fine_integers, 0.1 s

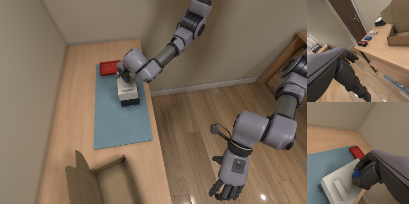R 478 -391 152, -1 0 -100, -27 -96 0, 18, tips 16 31 124, 22 64 125, 5 63 125, -11 40 61, -27 38 55. L 599 164 162, 10 -4 -99, -90 -43 -7, 96, tips 15 12 123, 26 -105 124, 5 -106 125, -16 -106 122, -40 -102 103. Base. Camera 782 39 749, -41 -33 -85, -63 77 0
47757,-39124,15187,-31077,4327,92,1751,1571,3099,12392,2195,6377,12531,500,6324,12481,-1145,4046,6071,-2714,3767,5510,59926,16419,16230,-26378,16594,-1574,9600,1502,1196,12309,2592,-10541,12444,500,-10617,12530,-1612,-10638,12166,-3972,-10202,10318,0,0,0

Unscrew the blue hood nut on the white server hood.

47696,-39167,15178,-31109,-4149,-29,284,1617,4378,11989,2091,5661,12307,500,5629,12211,-1144,4096,5844,-2713,3767,5386,59916,16407,16223,-26374,16588,-1581,9600,1500,1195,12310,2592,-10540,12445,500,-10616,12531,-1612,-10638,12166,-3972,-10201,10319,6,-4,1
